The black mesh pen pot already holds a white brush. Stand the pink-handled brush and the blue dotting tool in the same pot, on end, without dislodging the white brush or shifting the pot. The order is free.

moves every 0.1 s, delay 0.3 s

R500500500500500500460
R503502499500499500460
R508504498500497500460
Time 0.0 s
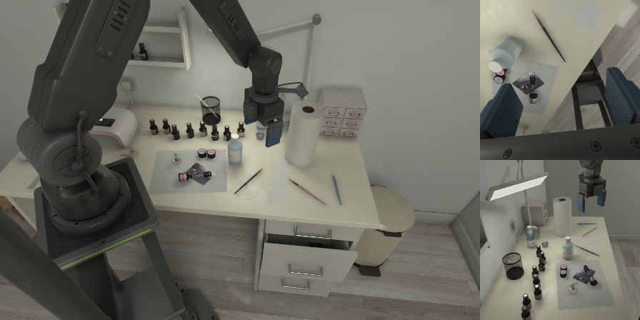C544 R516618399500600500548500412094

R518509496500493500460
R528515494500490500460
R538520492500486500460
R545524490500483500464
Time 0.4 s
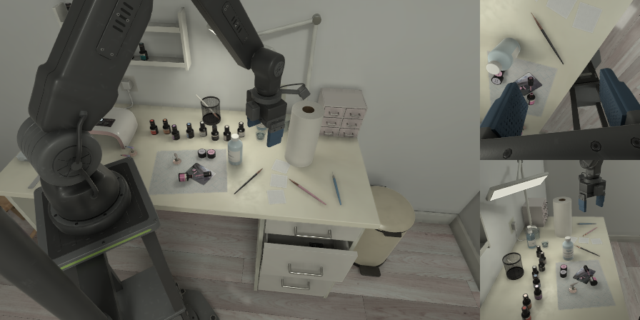C544 R518620399500600500551500414077

R549526488500481500500
R549527486500480500500
R548527486500480499500
R547528486500480499500
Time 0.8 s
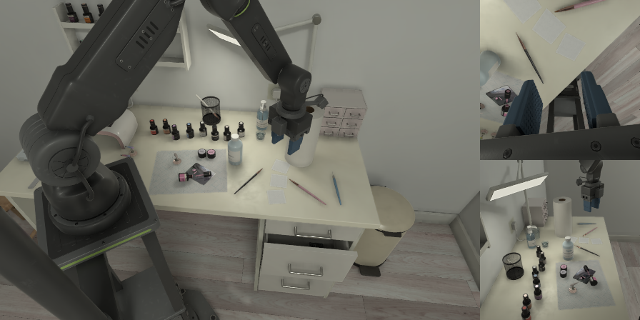C544 R537630394499600500571500429037

R545528486500480499500
R542528485500480499500
R538528485500480499500
R535528486500480500500
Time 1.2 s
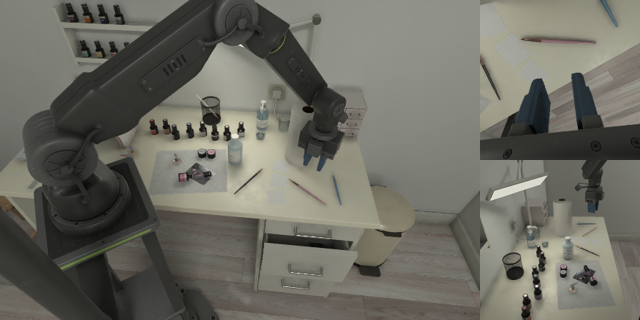C544 R554640389500600500586500449028

R529528489500481500500
R522527491500481499500
R514523495500484499500
R507516498500489500500
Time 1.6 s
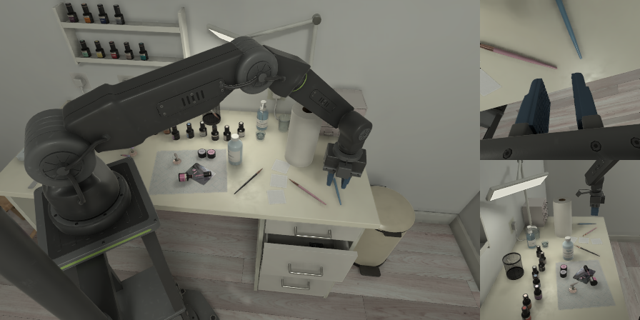C544 R570652383499600500597501476028

R503509500500495500500
R501503500500498500500
hold
hold
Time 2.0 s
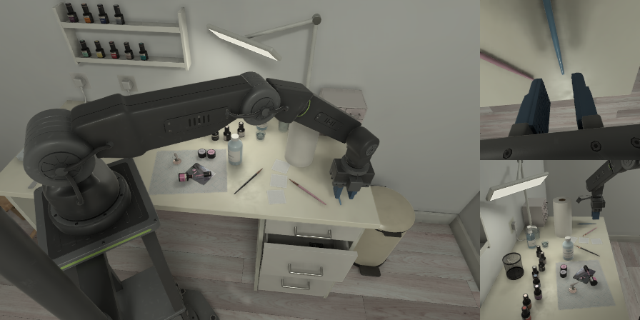C544 R575660381500600500600500496028

R500502500
R500506500
R500512500
R500516501
R500518501
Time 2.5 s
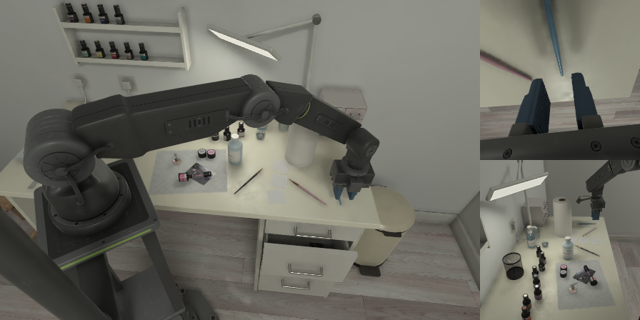C544 R575661381500600500600500497028

R501518501
R500514500
R500509499
hold
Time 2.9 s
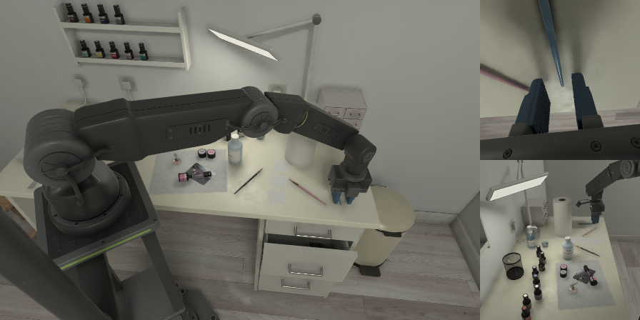C544 R575667381500600500600500497028

R500502500
hold
R500502500500500500473
hold
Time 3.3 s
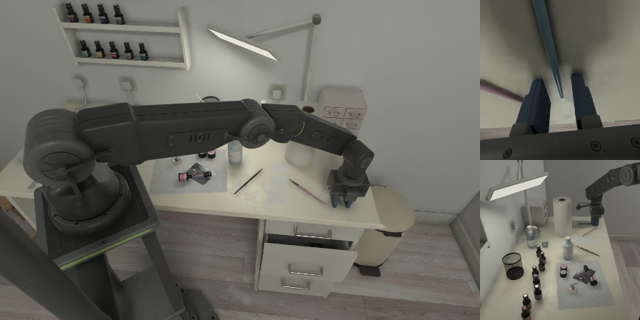C544 R575671381500600500600500497027

hold
hold
hold
hold
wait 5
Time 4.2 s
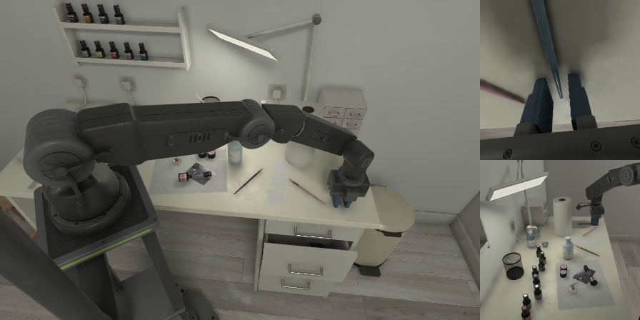C544 R575671381500600500600500497016

hold
R499496500
R498490499500501501500
R494480499500505504500
R486474498500510508500
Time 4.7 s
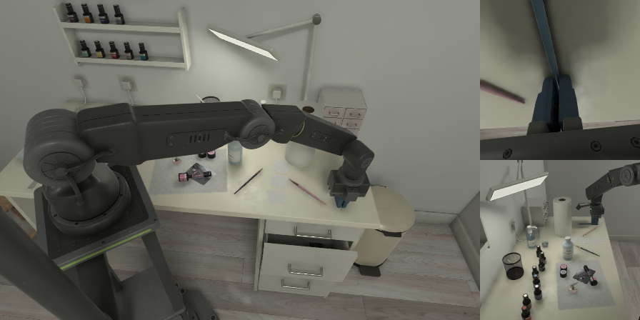C544 R575671381500600500600500497004

R476473498500513511500
R467476497500513513500
R460479498499513514500
R455480499499513514500
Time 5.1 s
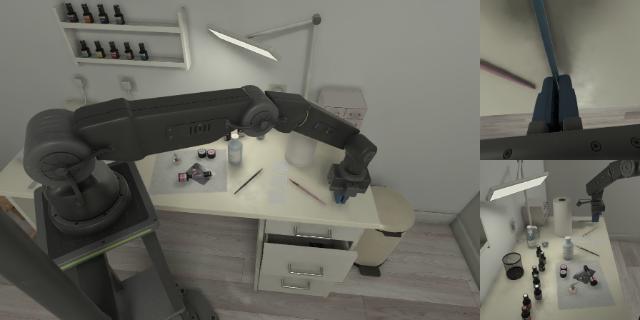C544 R571662381493600500599507487004

R451482502499514515500
R450483504499514515500
R449484507498513515500
R449483511499513515500
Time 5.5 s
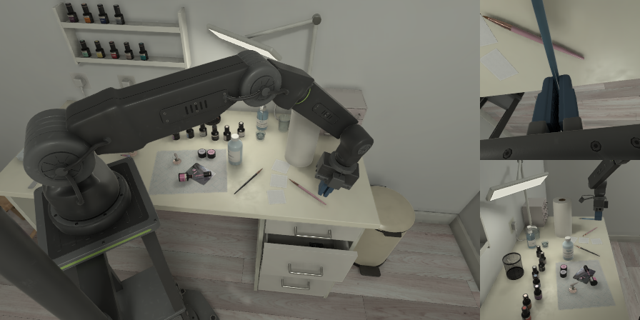C544 R554654380474596503591526469004

R450483516499513515500
R452483521499513515500
R453483527499513515500
R455483531499513515500
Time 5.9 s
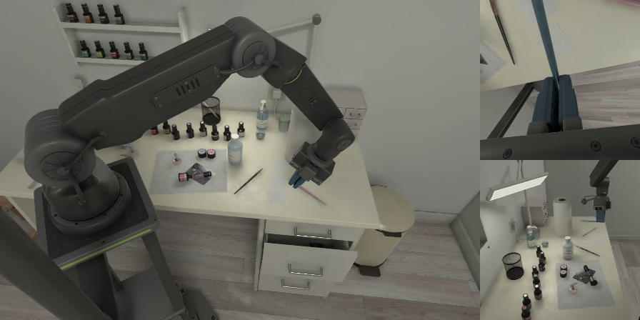C544 R536648383458590507578541453004

R457483534499513515500
R459482537499513515500
R461482539499513515500
R462482540498513515500
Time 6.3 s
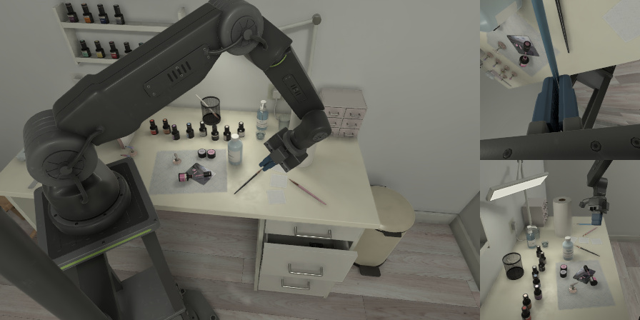C544 R516640393442580516558554439004

R463483541498514515500
R464483541499514514500
R466484541499513514500
R467484540499513515500
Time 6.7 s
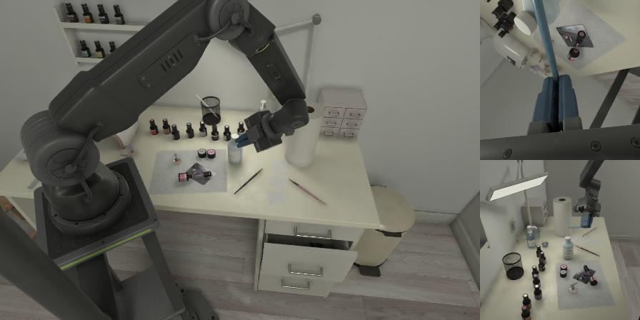C544 R500633409430567526533562429004

R468485540499513515500
R470486540498514514500
R472487540498513514500
R473488540498513515500
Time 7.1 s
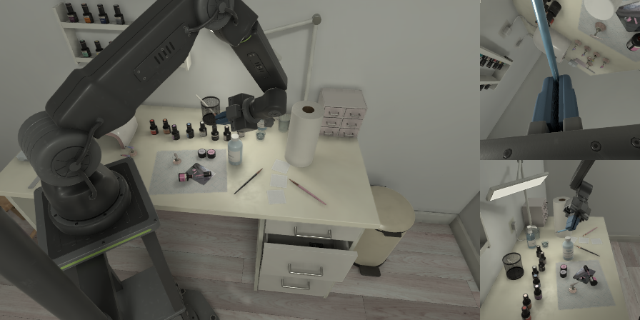C544 R483625427424550540502564424004

R475490541498513515500
R477491542498513514500
R480494543498513514500
R483497542498512513500
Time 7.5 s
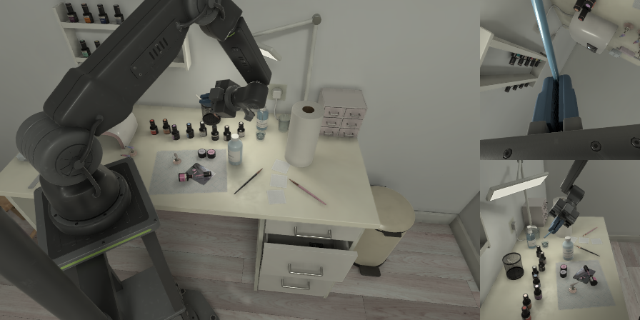C544 R473620442423538552478560423004

R487499538498510511500
R490501532498508509500
R493502524499505506500
R496503516499503504500
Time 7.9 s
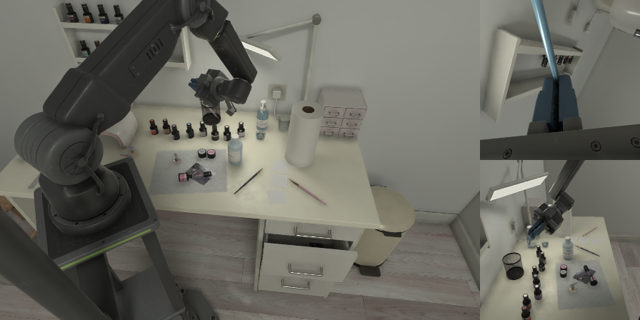C544 R464618460427525564453551428004

R498502508500502502500
hold
hold
hold
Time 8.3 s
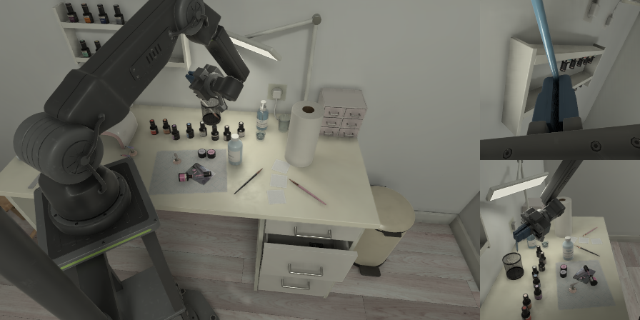C544 R461618470431519570443544431004

R501503501499500500500
R503507503
R504514506498501500500
R505520508497501501500
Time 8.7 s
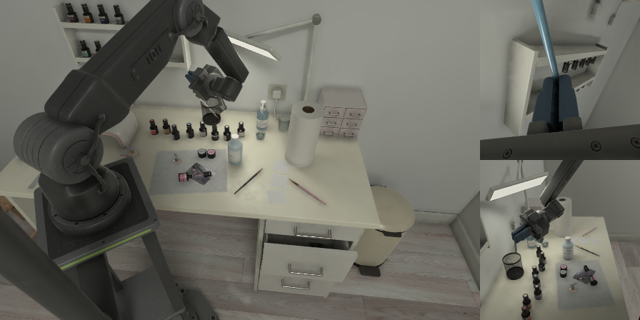C544 R461618471431518570442544431004

R506526508496501501500
R507528507495501501500
R507529507495501501500
R506528507495501502500
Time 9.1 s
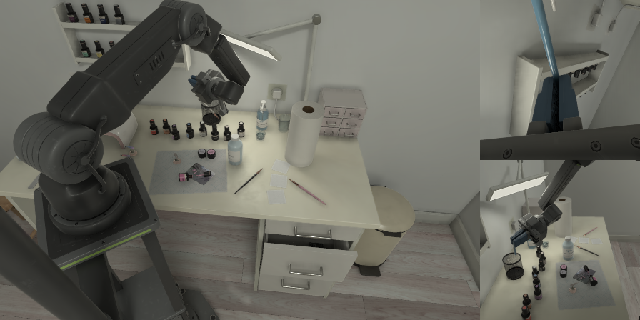C544 R463627474432521570441540430004

R505523505496501502500
R504518504497500501500
R504513503498500500500
R502508502499500500513
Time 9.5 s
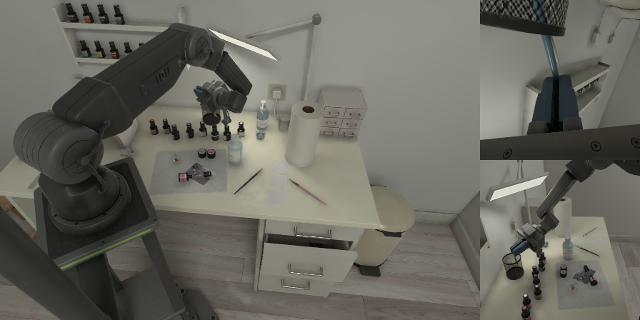C544 R465638477432524569439534428004

R501504501
hold
hold
hold
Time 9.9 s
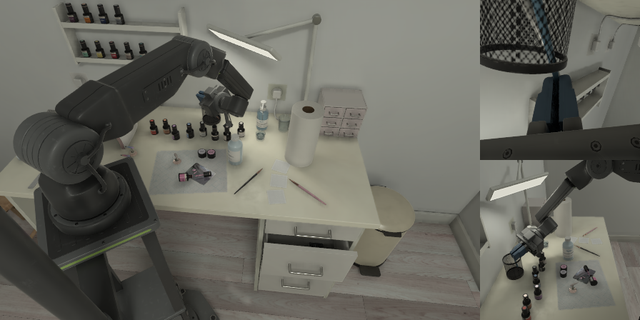C544 R467642477432525569439532428005

hold
R503495498
R506490495
R510484490499501500500
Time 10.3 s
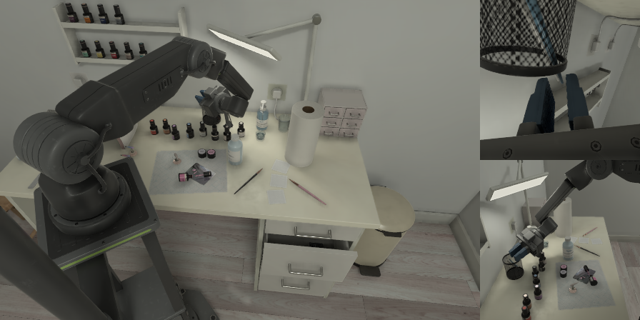C544 R467642477432525569439532428017

R514481485497501499500
R521482476494502497500
R528485467491503495500
R533491460489504494500
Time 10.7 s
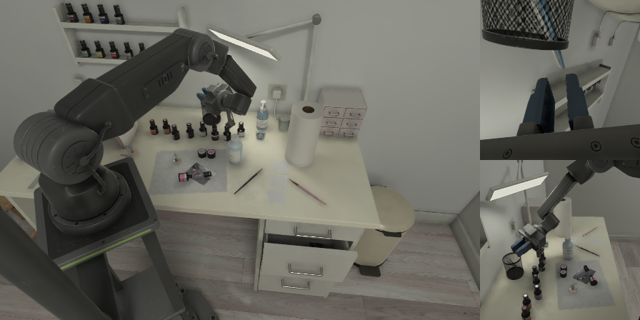C544 R470636474432526569438531428017

R535496457489504494500
R537500456489503495500
R538501456490503495511
R538503455490503495500
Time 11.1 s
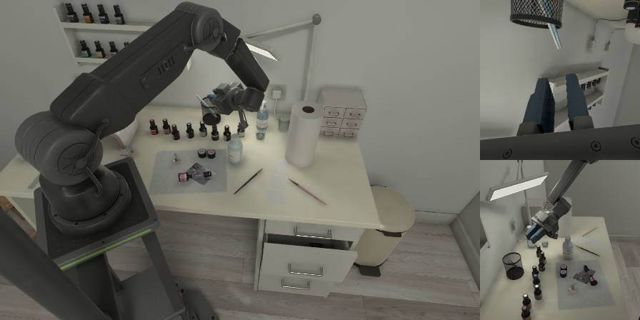C544 R483632458439541568437526427017

R538504455491503495500
R538507456491502495500
R538510456491502495500
R538512457490502495500
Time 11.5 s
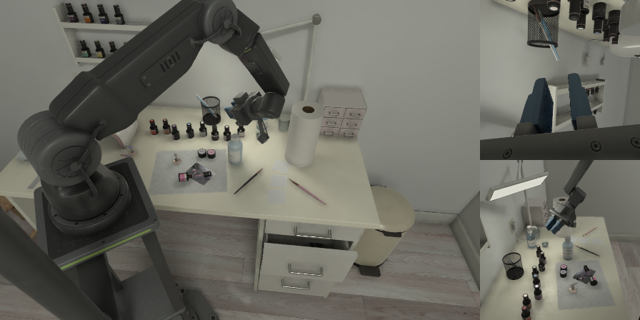C544 R497632441444553564435520427026

R539513458490502495500
R540514460491502495500
R541515461491503494500
R542516462491503494500
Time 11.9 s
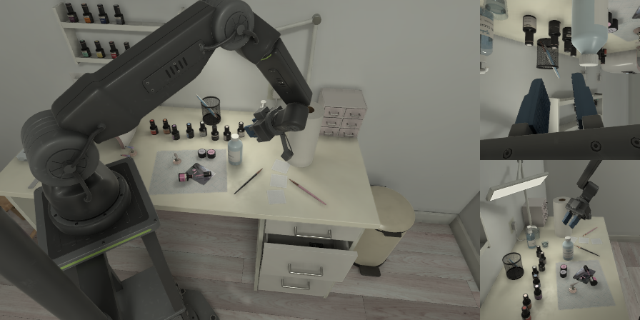C544 R513636423450564558434515426028

R543516463491502494500
R543518464490502494500
R544518465490503494500
R544520466489503493500
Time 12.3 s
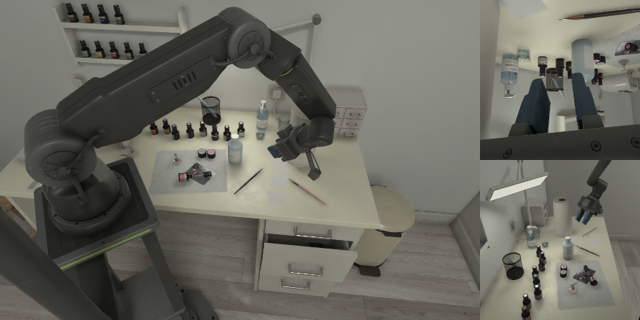C544 R530642407458575551432511427028

R543521467488503493500
R539522471487503493500
R532522477487503493500
R520518486490503494500
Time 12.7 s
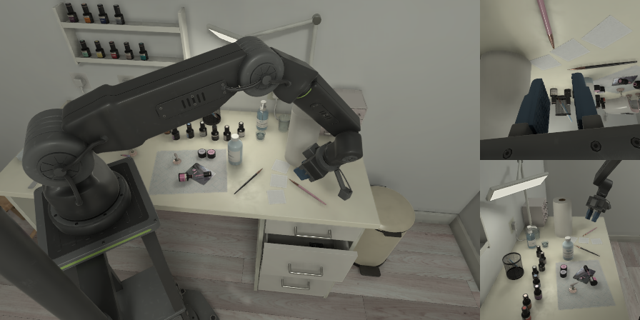C544 R551651390467586538430505429028

R510513495493502495500
R503507500
hold
hold
